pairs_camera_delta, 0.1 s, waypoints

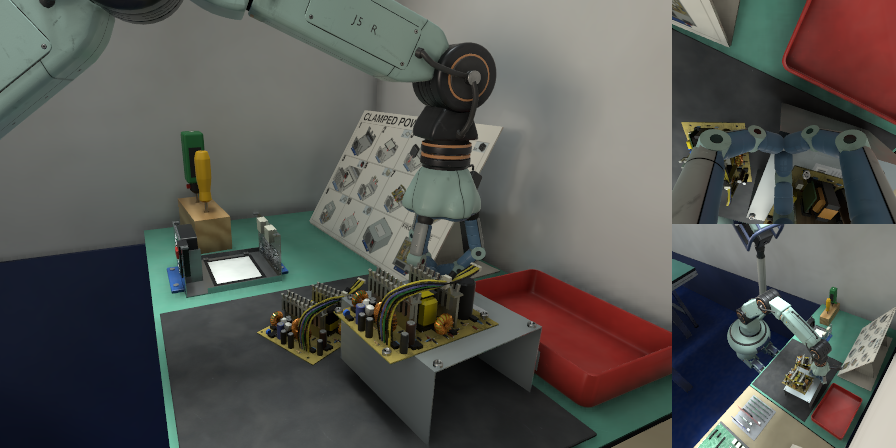R 131 70 582, -1 95 32, 34 30 -89, 2, tips 0 -9 132, 7 4 132, -9 5 132. Base. Camera 330, 1 -95 -31

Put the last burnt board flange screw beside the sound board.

position x=+0 y=+1 z=+0 rotation rx=+0.0 ry=+0.1 rz=-0.2 grip=+6 thumb thumb_x=+0 thumb_y=-4 thumb_z=+0 index index_x=+3 index_y=+2 index_z=+0 middle middle_x=-3 middle_y=+2 middle_z=+0 | base forward=+0 left=+0 turn_left=+0.0
